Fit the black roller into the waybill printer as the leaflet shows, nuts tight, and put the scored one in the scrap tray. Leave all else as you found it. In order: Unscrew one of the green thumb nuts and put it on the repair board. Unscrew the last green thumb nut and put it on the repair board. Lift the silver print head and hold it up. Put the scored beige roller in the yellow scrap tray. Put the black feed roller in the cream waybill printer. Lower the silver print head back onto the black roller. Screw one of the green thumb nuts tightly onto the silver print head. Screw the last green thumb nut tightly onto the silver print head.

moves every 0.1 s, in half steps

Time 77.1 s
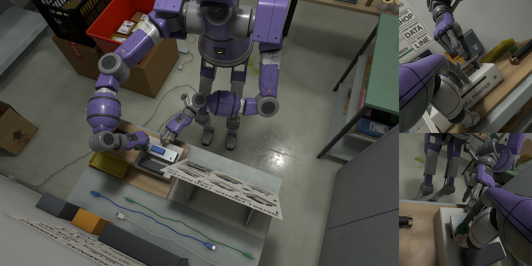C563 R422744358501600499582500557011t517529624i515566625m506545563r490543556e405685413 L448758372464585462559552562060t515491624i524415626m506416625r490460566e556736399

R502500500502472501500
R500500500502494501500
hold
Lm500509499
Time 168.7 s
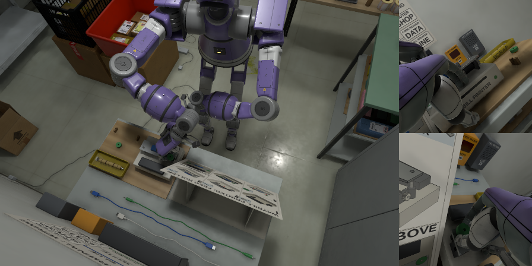C563 R452744345500600498407499463011t516529624i515565625m507545563r490543556e420673400 L448758372464585462559553561060t515490624i524416625m507415625r490460566e548711377

R500502502502492500500t500503499i500497499
R501502504502478500500t501500500i501500500
R499502504502448500500t500498500i500501500
R499502502500418500500t500498500i501501500e446480540 Lm500502500
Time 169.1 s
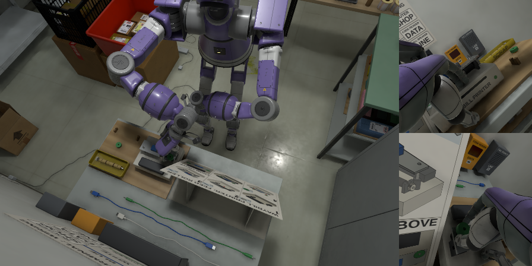C563 R452744345500600500416500446013t517528624i515567625m507545563r490543556e416672402 L448758372464585462559553561060t515490624i524416625m507415625r490460566e548711377

R500500502500404500500t499497500i500501500
R500500502500402500500t500498500
R500500500500400498500e442486559
R500500500500400498500
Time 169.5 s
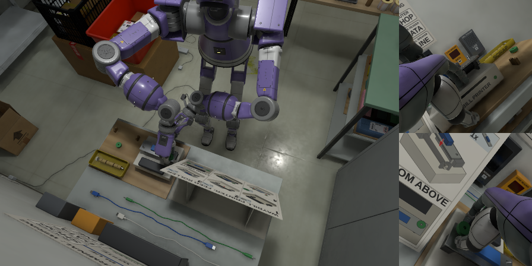C563 R452744345500600500473500404017t516525624i515570626m507545563r490543556e403668413 L448758372464585462559553561060t515490624i524416625m507415625r490460566e548711377

R500498500500406498500 Lm499502499
R500500500500416498500i501499499e483470525
R500500500500424498500
R500498498500436498500i501498499 Lm500502500
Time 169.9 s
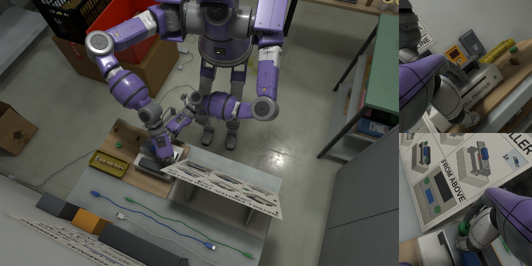C563 R452744346500600501537501407017t516525624i516570625m507545563r490543556e399663419 L448758372464585462559553561060t515490624i524416625m506415625r490460566e548711377

R499496496500448498500
R499498496500450500500i500498500e493534504
R500500498500444500500e486570510
R498502500500434500500t499499500i499501501m500499504r500498504e493590504
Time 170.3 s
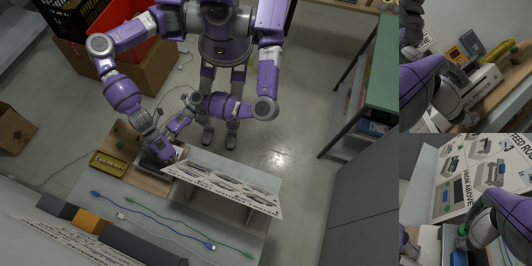C563 R452744345500600501570500428016t516525624i516568625m507545563r490543556e398669419 L448758372464585462559553561059t515490624i524416625m506416625r490460566e548710377

R498500500500426500500m500498507r500499505
R498502500500418500500i499502500m500498507r500499505
R502500500500406500500m500500506r500499505 Lm501501501
R502502500500402500500t500499500m500500502r500499504
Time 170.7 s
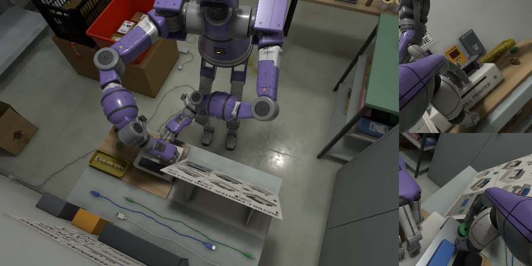C563 R452744345500600501598500481017t516524624i515570625m507542570r490542562e404681414 L448758372464585462559553561059t515490624i524416625m506416625r490460566e548711377

R502500500500400500500m500500502r500499504
R500502500500400500500m500500502e597502425
R500502498500402502500
R500498498499434504500m500501502 Lm500501500
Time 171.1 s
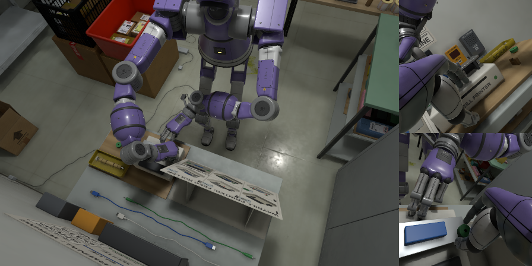C563 R452744345502600501585498552018t515524624i515570625m507543572r490541565e424684399 L448758372464585462559553561059t515490624i524416625m507416626r490460566e548710377

R502498500501472504500
R498498499t499500500
hold
Rt499501500m500500501r500500501
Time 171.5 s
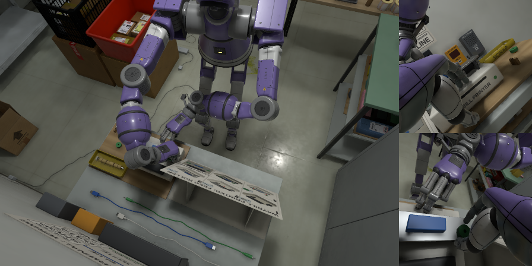C563 R452744345500600501578499563019t515523624i515570625m507543573r490541565e428683397 L448758372464585462559553561060t515490624i524416625m507416626r490460566e548710377

R500502498499502502500t500504500i500496500
hold
R498500499500504500500t500504500
R498500499500506500500t500499500i500496500
